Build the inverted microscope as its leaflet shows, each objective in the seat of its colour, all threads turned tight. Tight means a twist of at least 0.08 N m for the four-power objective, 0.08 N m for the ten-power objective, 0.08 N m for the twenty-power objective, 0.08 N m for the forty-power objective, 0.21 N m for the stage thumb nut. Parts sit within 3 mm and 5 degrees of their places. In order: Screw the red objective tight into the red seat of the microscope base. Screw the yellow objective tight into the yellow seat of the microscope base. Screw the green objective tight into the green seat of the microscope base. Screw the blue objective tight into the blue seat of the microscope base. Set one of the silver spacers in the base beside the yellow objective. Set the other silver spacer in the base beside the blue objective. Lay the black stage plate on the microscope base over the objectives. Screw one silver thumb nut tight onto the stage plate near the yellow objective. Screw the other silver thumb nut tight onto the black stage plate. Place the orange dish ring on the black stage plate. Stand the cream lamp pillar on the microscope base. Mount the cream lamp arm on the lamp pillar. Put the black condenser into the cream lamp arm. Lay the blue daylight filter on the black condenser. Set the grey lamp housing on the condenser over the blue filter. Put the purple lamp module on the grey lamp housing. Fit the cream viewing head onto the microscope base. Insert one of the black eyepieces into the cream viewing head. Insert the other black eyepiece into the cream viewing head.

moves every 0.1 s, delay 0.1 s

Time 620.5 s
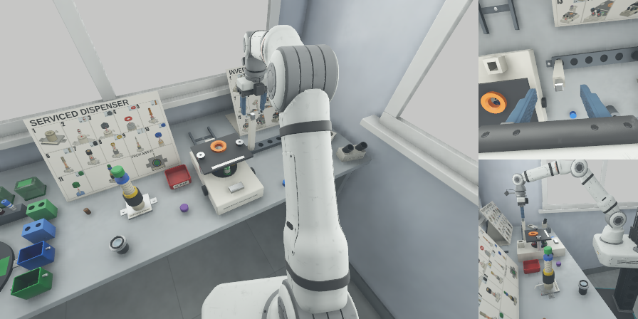C546 R513617425500600500591500541067e524541335

hold
hold
hold
hold
hold
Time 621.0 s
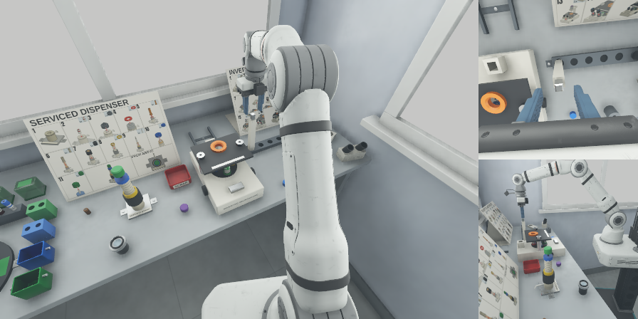C546 R513617425500600500591500541043e524541335

hold
hold
R500501500
R500507501500499500500
R501513502500497500500
R501517502
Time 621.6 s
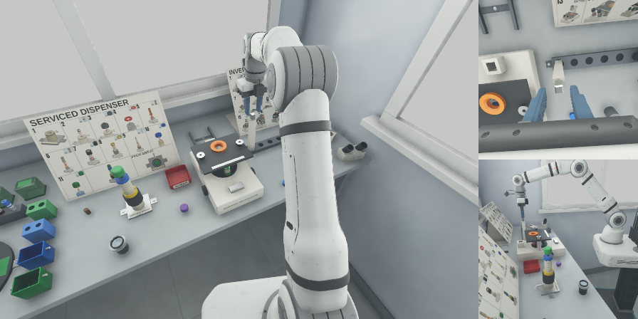C546 R513619426500600500591500542036e524541335

R501517501
R500517499
R500517499
R500517500
R500517500
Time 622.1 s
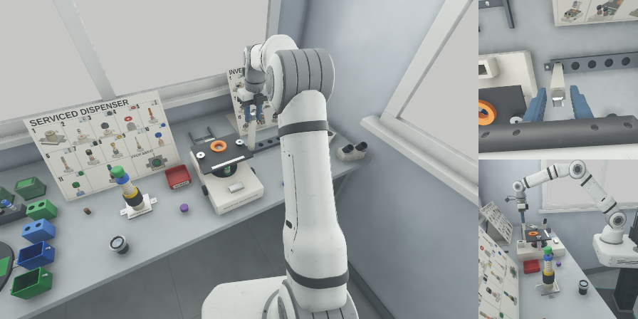C546 R513628426500600500590500543036e524543337

R500517500
R500515500
R500509500
hold
hold
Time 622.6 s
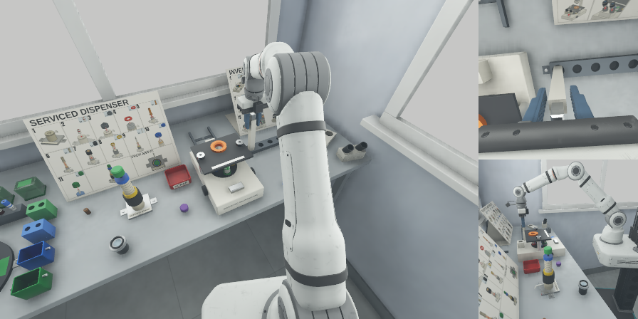C546 R513635426500600500590500543036e524545339

hold
R500500500
R500500500500500500464
hold
hold
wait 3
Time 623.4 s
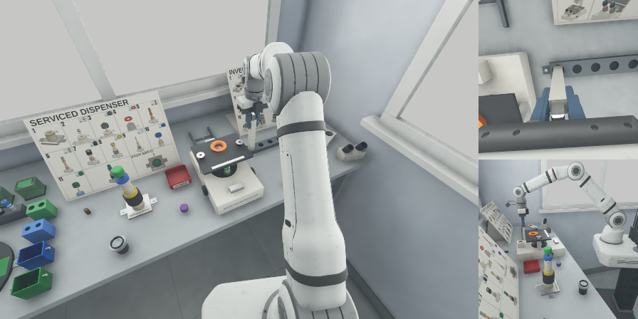C546 R513635426500600500590500543022e524545339

R500493499
R500481499
R494466500501500500500
R484454500503500500500
R470452500504499501500
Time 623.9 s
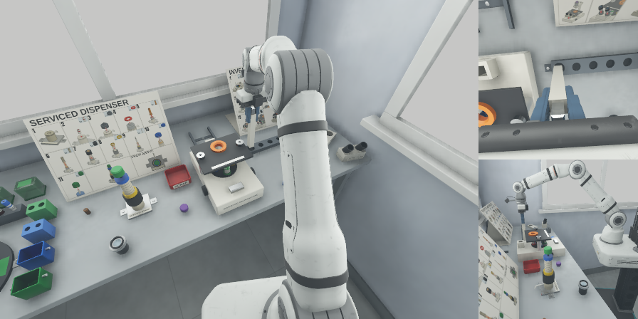C546 R512626426500600501590500543022e524543337

R457456498505499501500
R450463494504500501500
R447468487
R447471480498499500500
R447476474495499499500
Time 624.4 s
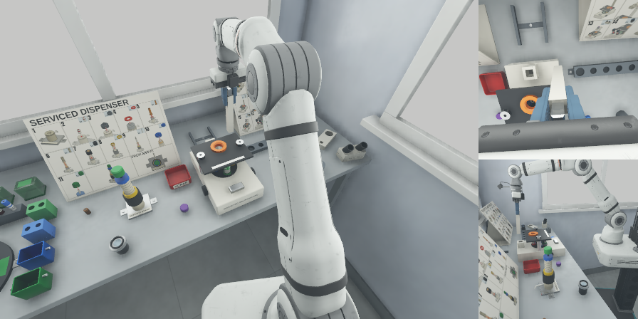C546 R489606423499600506590498544022e516539330

R456490476495499499500
R471509484
R487517492498500500500
R496512497
hold
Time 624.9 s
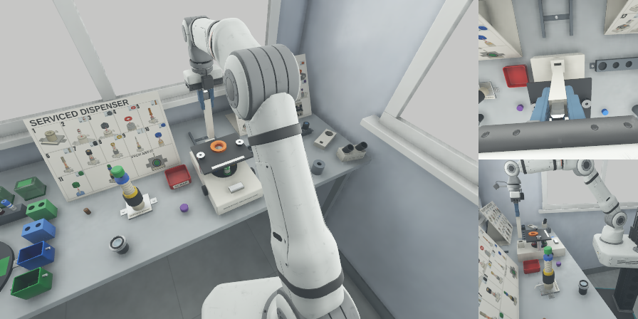C546 R472606414500600500589500545022e508539328

hold
R501498500
hold
R501500500
R500507501
R500514501500501500500
